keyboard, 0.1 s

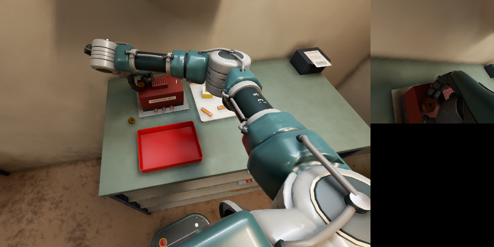R -171 487 490, -1 100 0, 53 1 85, 39, tips 15 20 124, 24 73 125, 7 74 125, -10 40 66, -21 39 59. Base. Head -24 57. Camera 605, 0 84 54, 100 0 0

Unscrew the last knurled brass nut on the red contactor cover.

> d1
